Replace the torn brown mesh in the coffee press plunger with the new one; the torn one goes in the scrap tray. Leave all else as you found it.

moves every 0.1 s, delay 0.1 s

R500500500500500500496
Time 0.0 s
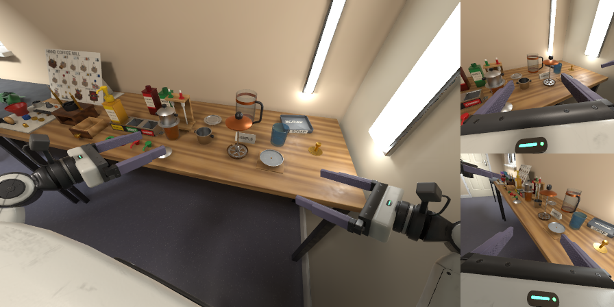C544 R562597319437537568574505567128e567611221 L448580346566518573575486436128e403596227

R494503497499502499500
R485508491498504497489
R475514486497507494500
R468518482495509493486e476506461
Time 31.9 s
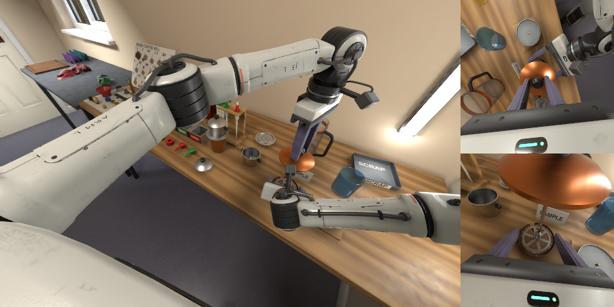C544 R557628340531564570592499460094e597549269 L557586338500600500418500443039e485530316

L500500500500555500500
L500500500500555500500
L500500501500552500476
L501500500500534500500
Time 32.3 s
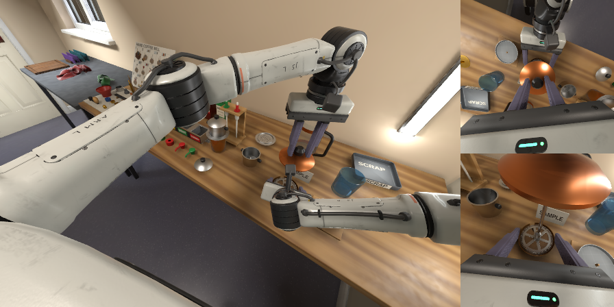C544 R557628340531564570592499460094e597549269 L556586338500600500403500522039e485530316

L501500500500514500500
hold
hold
L500501500500500500500
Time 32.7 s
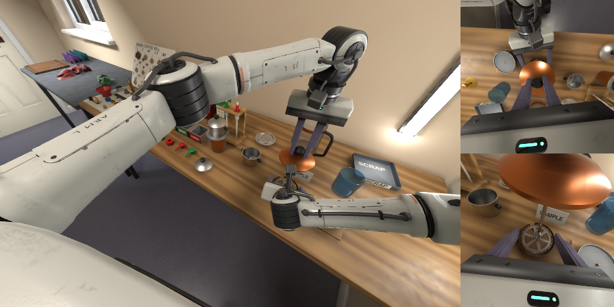C544 R557628340531564570592500460094e598549268 L557586338500600500410500543029e486529316

hold
hold
hold
L501500500500477500500
L501500500500454500500
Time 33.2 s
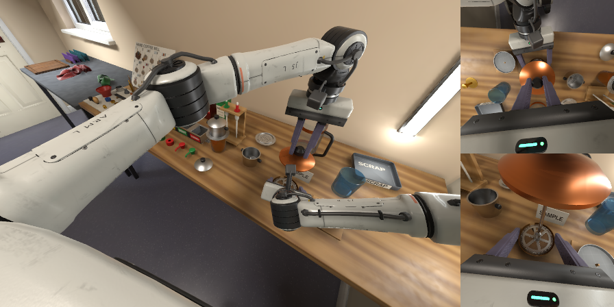C544 R557628340531564570592500460094e598549269 L556586338500600500410500543029e485529316

L501500500500445500500e502503500
L501500500500445500500
L500501500500444500500
L500501500500444500500
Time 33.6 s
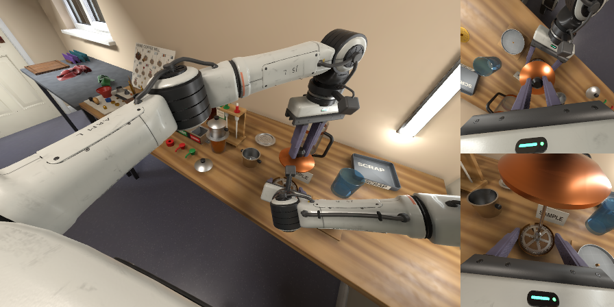C544 R557629340531564570592500460094e597550268 L557587338500600500405500470029e486531316

L500500500499445500500
L500500500499445500500
L500500500500444500500
L500500500500444500500
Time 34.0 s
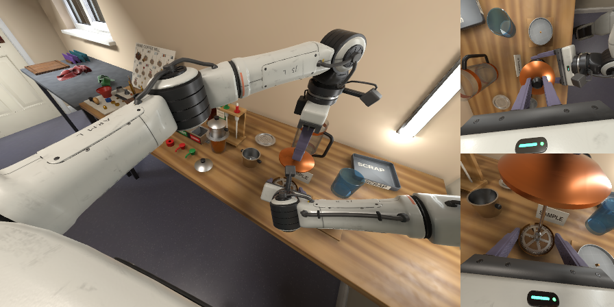C544 R557629340531564570592500460094e597550268 L557587338500600500458500409029e486532316

L500500500499444500500
L500500500499444500500
L501500499500445500500
L501500499500445500500
